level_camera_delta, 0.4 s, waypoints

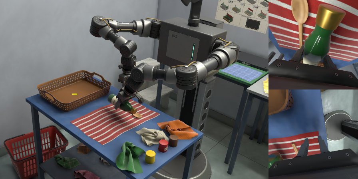R 12 890 1667, 0 100 0, 68 0 73, 32. L -18 885 1483, -33 89 32, -69 1 -73, 57. Base. Camera 947, 3 47 88, 100 -7 0

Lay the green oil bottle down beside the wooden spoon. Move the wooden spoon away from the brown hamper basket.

R500500500500498499500 L501523500500500500490 B500500500
